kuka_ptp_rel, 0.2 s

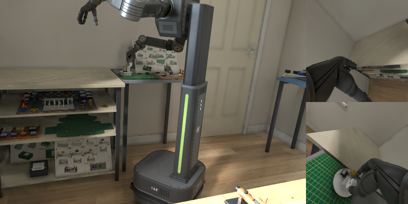R joints 22 35 -23 89 61 -64 -32, 531 -219 913, -1 3 -100, 68 74 2, 15, tips 12 19 105, 13 58 105, 5 36 62, -9 34 54, -18 33 48. L joints -59 74 80 131 80 -76 26, 380 402 1195, 0 0 -100, -100 0 0, 81, tips 13 10 103, 18 -89 104, 3 -90 105, -11 -90 102, -24 -88 86. Torso joints 845. Base. Camera -635 1472 1205, 46 -84 -29, -86 -50 6

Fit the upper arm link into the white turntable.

R: PTP_REL {A1 0.16, A2 0.12, A3 0.07, A4 0.26, A5 0.07, A6 -0.31, A7 0.24}
R: GRIP(13.0)
R: SET_ring({ring_x 0.0, ring_y 0.1, ring_z 1.5})
R: SET_little({little_x -0.2, little_y 0.0, little_z 1.3})
